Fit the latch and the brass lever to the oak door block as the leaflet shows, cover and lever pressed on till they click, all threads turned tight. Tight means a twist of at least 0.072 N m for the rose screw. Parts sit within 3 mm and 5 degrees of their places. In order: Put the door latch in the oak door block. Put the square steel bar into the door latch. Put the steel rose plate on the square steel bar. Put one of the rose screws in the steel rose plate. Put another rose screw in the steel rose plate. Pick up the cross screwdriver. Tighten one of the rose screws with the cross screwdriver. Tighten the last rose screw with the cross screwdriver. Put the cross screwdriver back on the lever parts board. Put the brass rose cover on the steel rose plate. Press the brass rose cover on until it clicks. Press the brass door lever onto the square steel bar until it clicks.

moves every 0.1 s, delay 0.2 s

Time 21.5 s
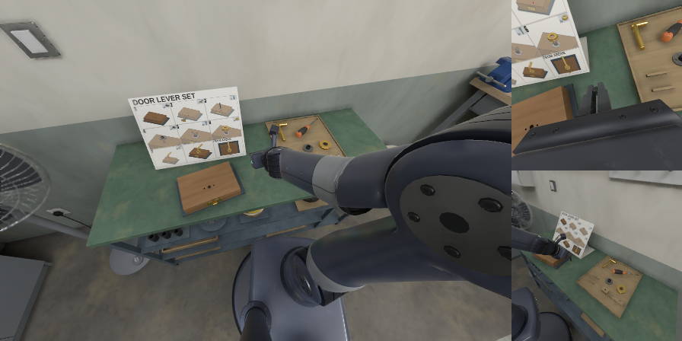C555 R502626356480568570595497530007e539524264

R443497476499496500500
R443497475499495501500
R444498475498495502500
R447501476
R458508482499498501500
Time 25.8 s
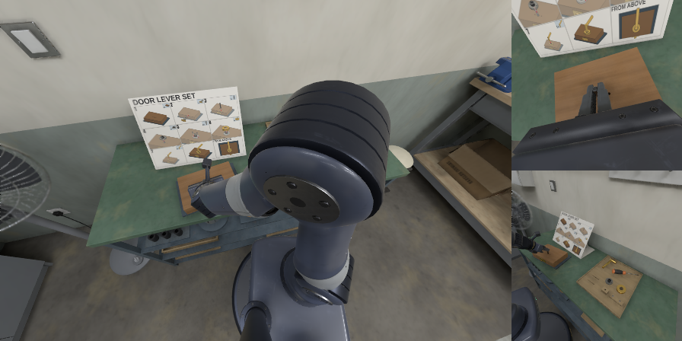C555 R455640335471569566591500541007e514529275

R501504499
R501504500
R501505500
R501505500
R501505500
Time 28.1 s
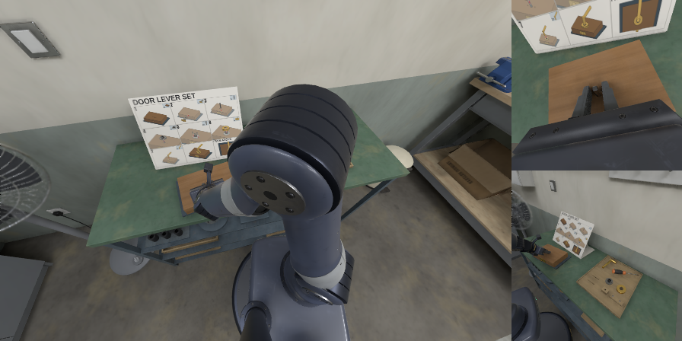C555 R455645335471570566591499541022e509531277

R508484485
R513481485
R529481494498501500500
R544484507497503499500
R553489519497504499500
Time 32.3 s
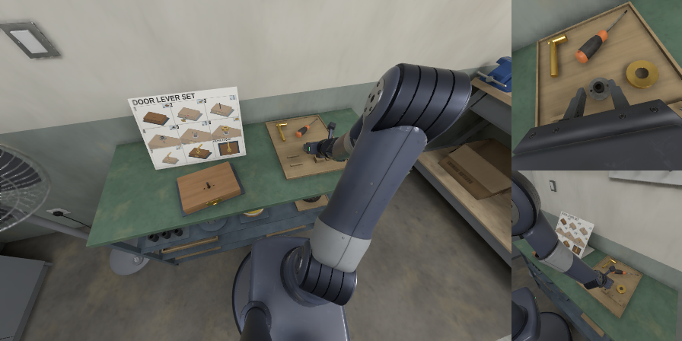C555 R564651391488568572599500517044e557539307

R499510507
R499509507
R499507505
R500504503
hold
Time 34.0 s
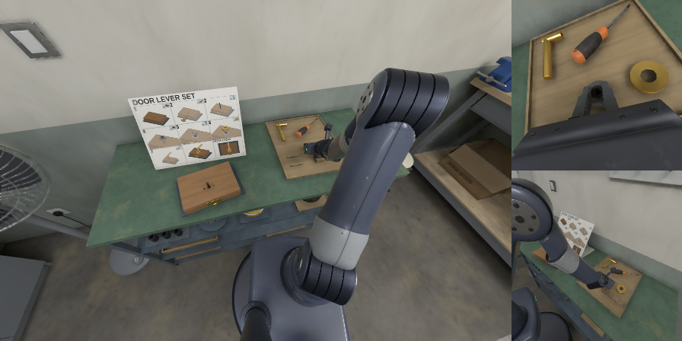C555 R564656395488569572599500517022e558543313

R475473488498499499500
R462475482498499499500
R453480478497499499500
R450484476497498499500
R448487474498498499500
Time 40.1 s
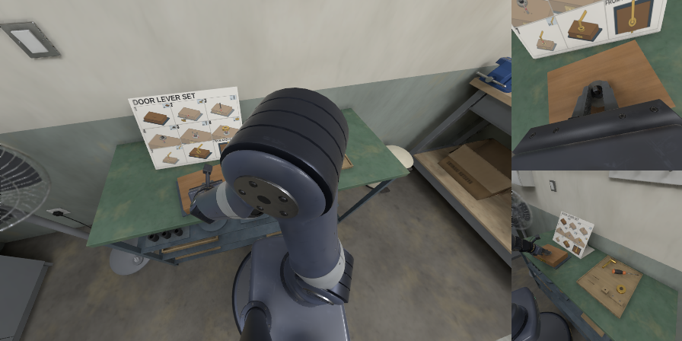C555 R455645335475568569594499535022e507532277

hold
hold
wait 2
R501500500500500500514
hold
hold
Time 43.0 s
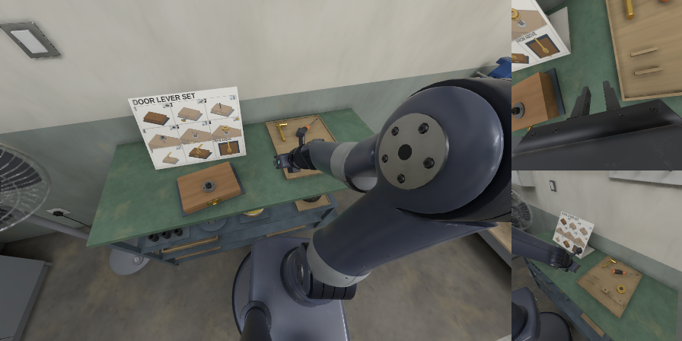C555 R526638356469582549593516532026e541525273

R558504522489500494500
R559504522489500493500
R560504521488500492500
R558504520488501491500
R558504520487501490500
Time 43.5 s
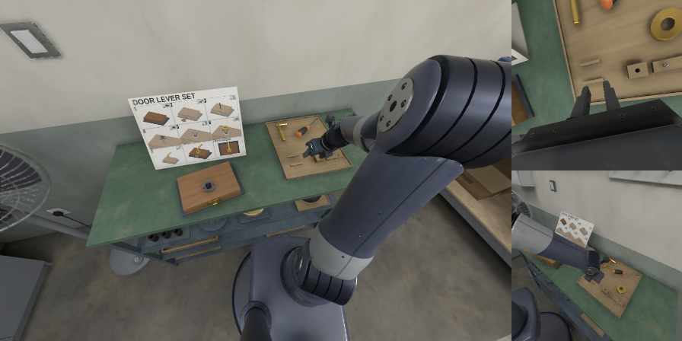C555 R558640368477592531595514529026e551530290

R558505518487502490500
R555507516488503490500
R545512514489503491500
R531517511492502493500
R517518507
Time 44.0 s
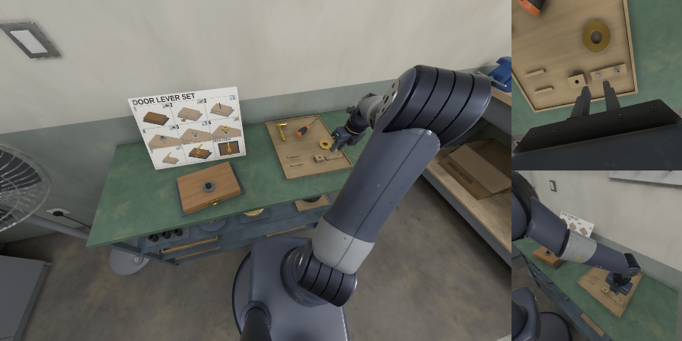C555 R590643377493599508597505524026e563540307

R504515503499500498500
R499509501
R499504501
hold
hold
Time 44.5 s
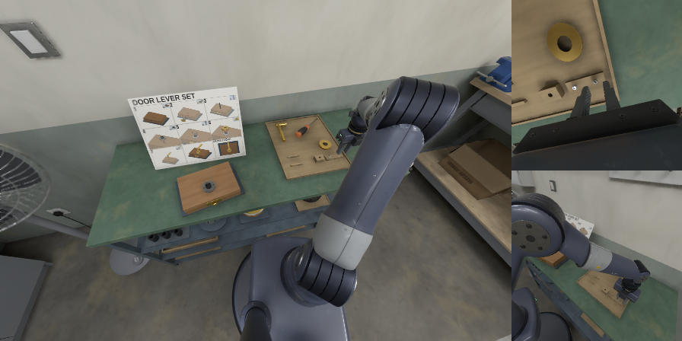C555 R598651380500600499597500522026e567548315

hold
hold
R499500499
R498500499
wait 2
R500499499
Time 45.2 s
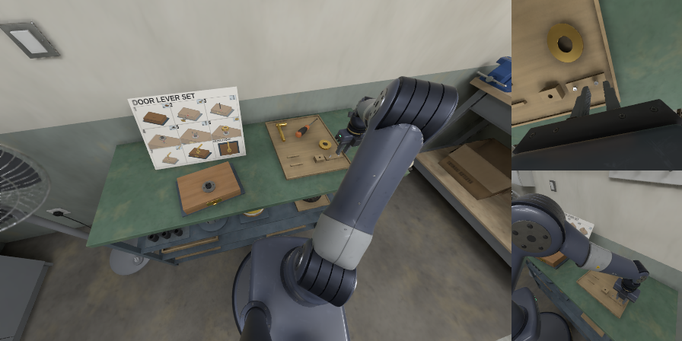C555 R598651380500600500597500522026e567548315

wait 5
R500503499
R500507498
R500509498
R500508499
R500506499
R500503499500500501500
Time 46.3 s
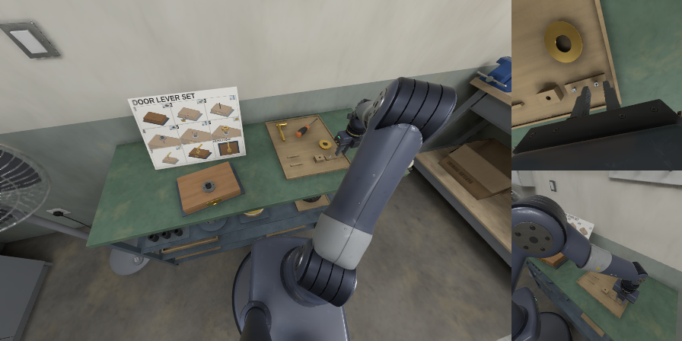C555 R598654379500600500597500522026e567548316

R500501499
R500500499500500500500
hold
R500499499500500500474
hold
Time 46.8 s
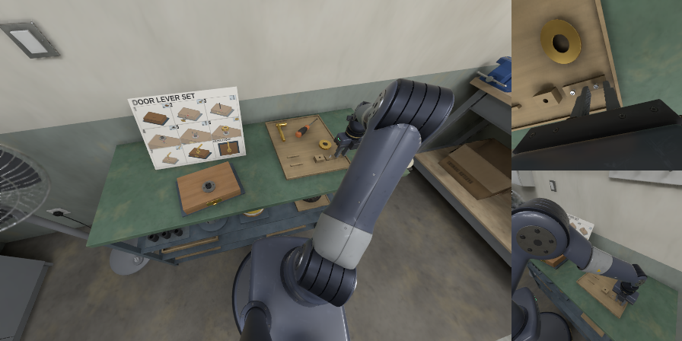C555 R598656379499600500597501522026e568549317

hold
hold
hold
hold
hold
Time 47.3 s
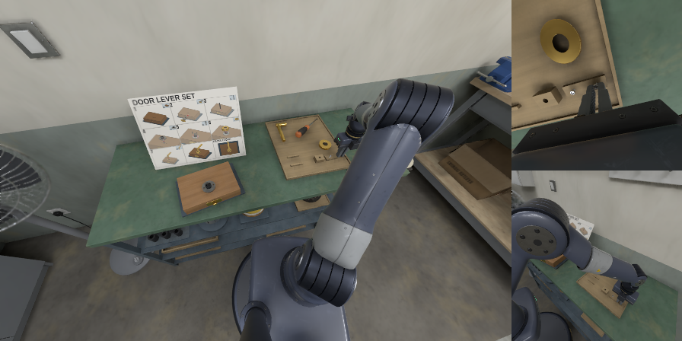C555 R598655379499600500597501522008e568549317

hold
R500492499
R497484499500499500500
R486475496500494500500
R473469493499489500500
R459471489498483499500
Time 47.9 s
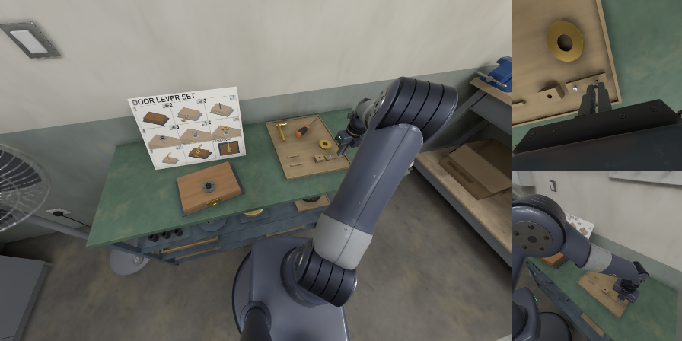C555 R597651379499600499597501524008e567548316

R449477487497479500500
R445483486497478500500
R443487484497478500500
R441490484497478501500
R442491484498480501500
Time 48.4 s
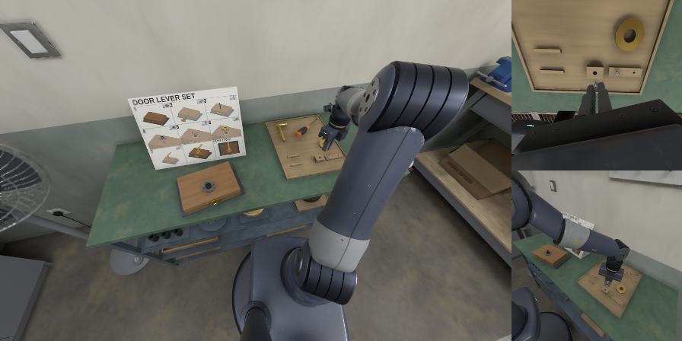C555 R572638373501600496582501557008e554538306

R443493484499481501500
R442494484499481502500
R442495483499481502500
R443495482499482502500
R443496481499482502500
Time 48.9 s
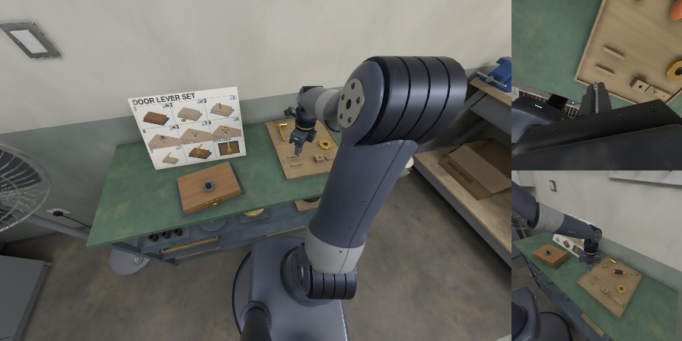C555 R540634364503600493555504583008e541532297

R443497480499482502500
R442497479500481502500
R443497479500481502500
R443498479500480502500
R443498480500480502500
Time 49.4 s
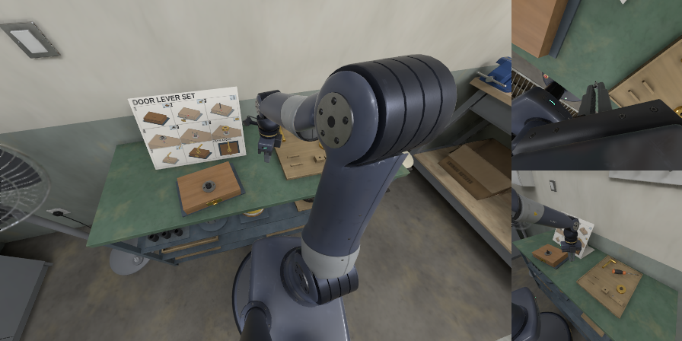C555 R509632353503600494522506597008e532529290

R443498480501479502500
R443499480502478503500
R445502480502479503500
R447505480502480503500
R456510484502483502500
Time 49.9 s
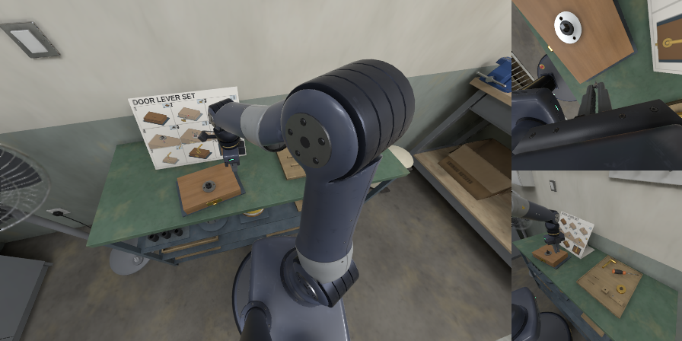C555 R478632342502600497482503598008e522530287

R469515488501488502500
R483516494501493502500
R494514498
R500509499
R501504500
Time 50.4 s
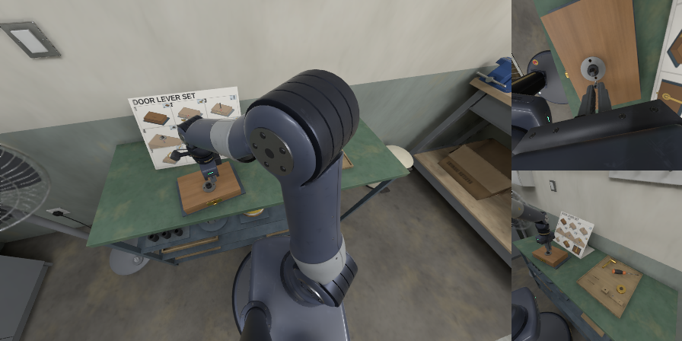C555 R461638336500600500460500591008e513533288

hold
hold
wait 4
R502500500
hold
hold
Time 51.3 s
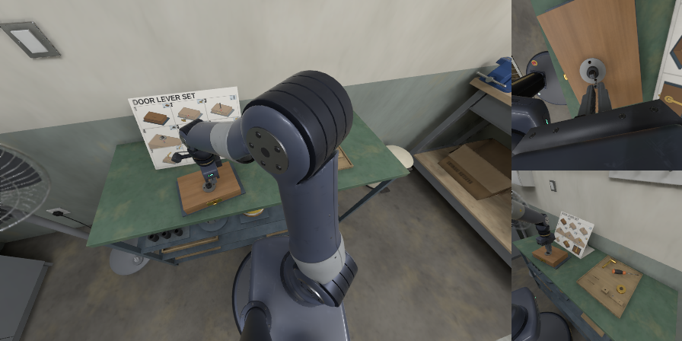C555 R461640336500600500460500592008e511533288

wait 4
R500500499499500500500
R500502499
R501503500498500500500
R501504499498500500500
R501504499498500500500
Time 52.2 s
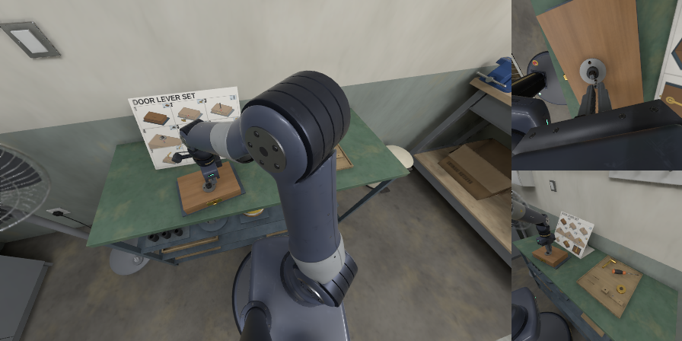C555 R461641336500600499460501592008e511534289

R501503499
R501502500
R501502500
R501502500
R501502499
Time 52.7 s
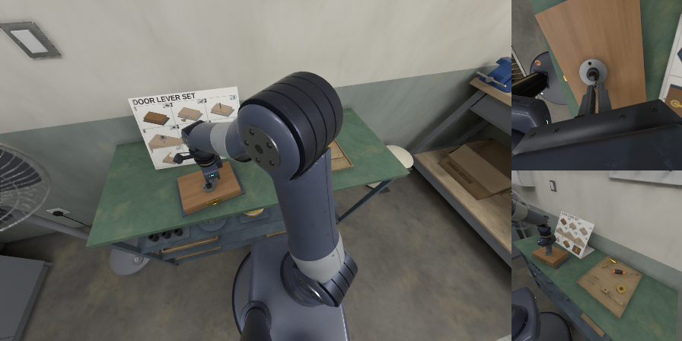C555 R461643336500600496460503591008e510535291

R500502499
R500503499
R501503500
R501504500
R501503499
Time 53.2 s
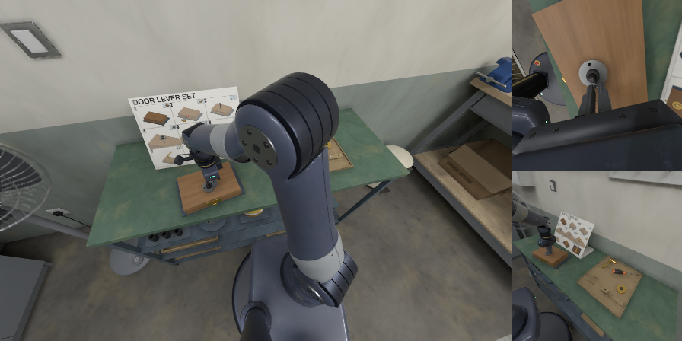C555 R461645335500600496460503591008e509535291

R501503499
hold
R501499500
hold
hold
hold
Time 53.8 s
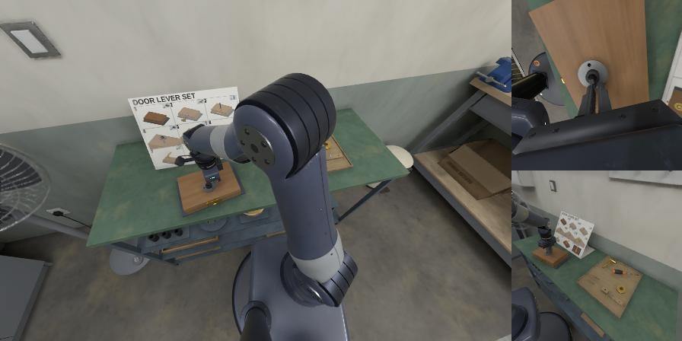C555 R461646336500600496460503591008e509536292

hold
hold
R501499500500500500510
hold
hold
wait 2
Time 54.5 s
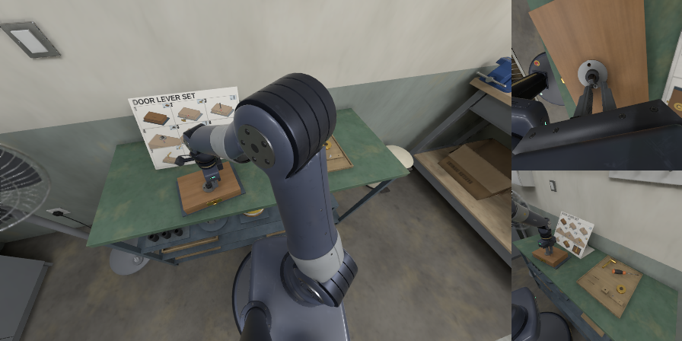C555 R461646336500600496460503591018e509536292

hold
R501493499
R502485500500500500508
R505477502500499500500
R512473505500497500500
R528478511499492499500
R544485517499488499500
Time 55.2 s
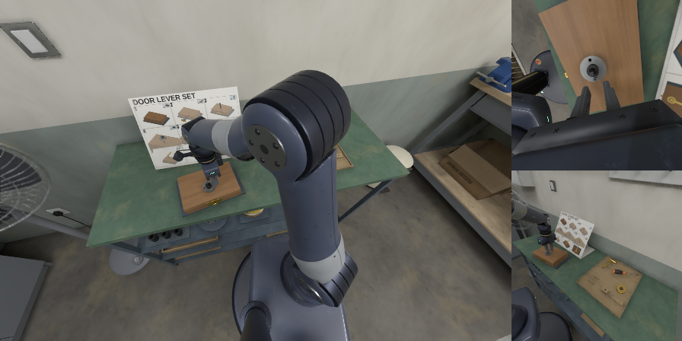C555 R462639336500600496459503591026e511534290

R553492521499486499500
R556497521499485499500
R556500521499486500500
R556501521499486500500
R556501522500486500500
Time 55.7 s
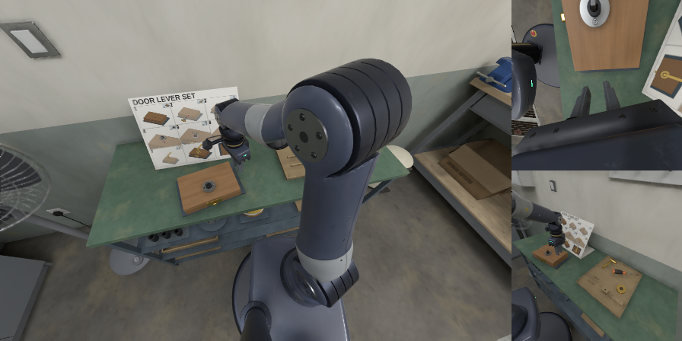C555 R487633346502600494438506579026e523530288

R556501521500487500500
R556502520500488501500
R556503520500488501500
R556504519500487501500
R555504518500487500500
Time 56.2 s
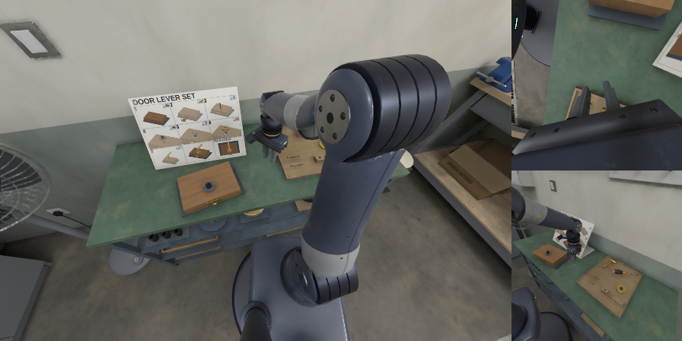C555 R517634358501600494421505561026e532530292

R557505518501487500500
R557505517501487501500
R557506516501487501500
R557506516501487501500
R556506516502486500500
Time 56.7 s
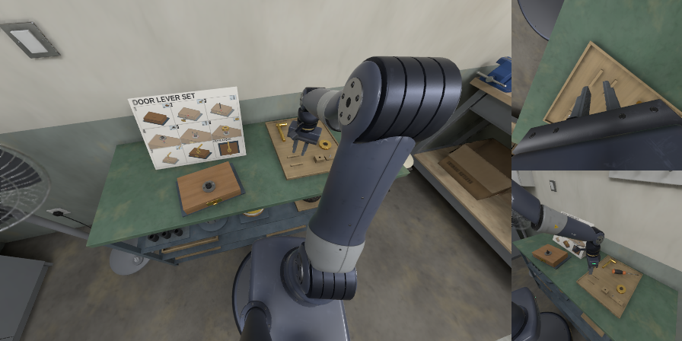C555 R548637368500600494408502540026e542533299

R555507516502485500500
R554509516502485500500
R550512514503486500500
R539517511503489499500
R526520507502492499500
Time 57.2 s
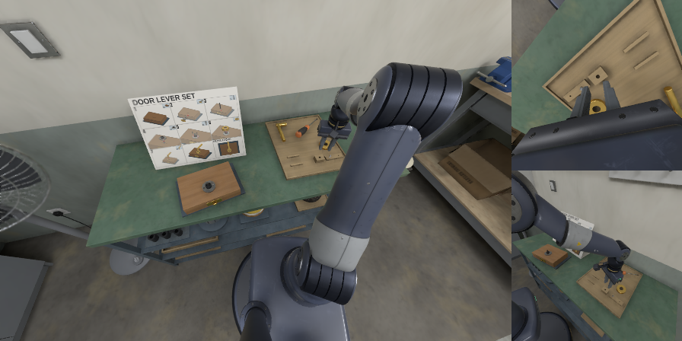C555 R577641377499600497401499513026e555539308

R513518504
R504514501
R499508500
R499504499
hold
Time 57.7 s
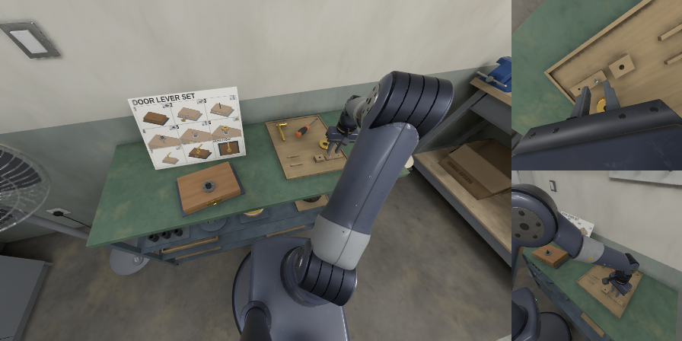C555 R587650379500600499400500504026e562545314

hold
hold
hold
hold
R499499499
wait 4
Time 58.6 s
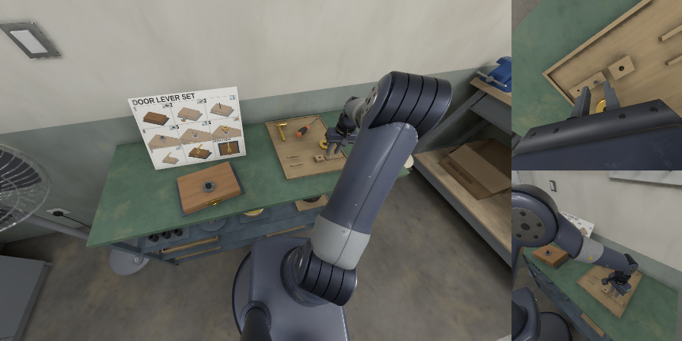C555 R587651379500600500400500504026e562545314

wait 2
R500503499
R500507499
R500509499
R500508500
R500506500
R500504500
hold
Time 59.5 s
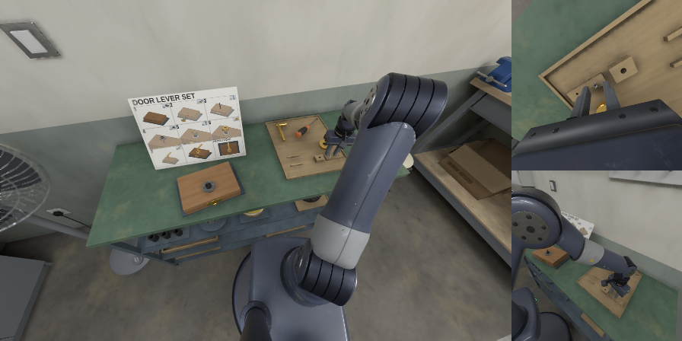C555 R587654379500600499400500504026e562546316

hold
R500499499500500499474
hold
hold
hold
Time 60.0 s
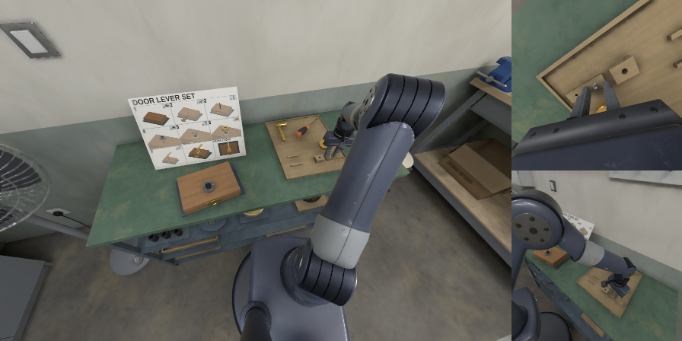C555 R587655379500600500400500504026e562547316

hold
hold
hold
hold
R500492499
R498483498500499500500
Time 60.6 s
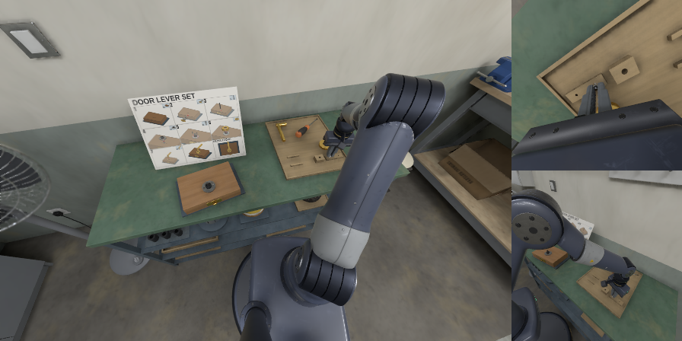C555 R587655379501600499400501504008e562547316

R486474496499494500500
R472468493498488500500
R459469488498482500500
R450474484498479500500
R446478482498477500500
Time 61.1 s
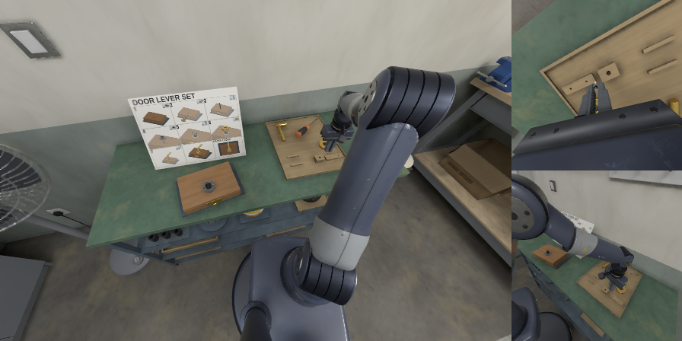C555 R578643377501600498400501491008e557542311

R445480481498477501500
R445483480498478501500
R444485479498479501500
R444486479498480502500
R444486479498480503500
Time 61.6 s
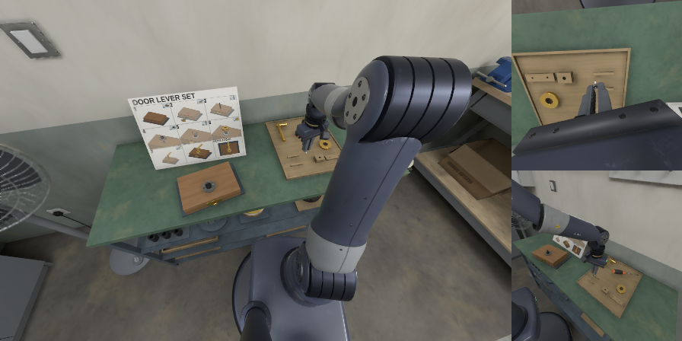C555 R549633367503600496413500450008e544532298

R445486479499480502500
R444485479500480502500
R444484480501481503500
R445484480501482504500
R444484479502481504500
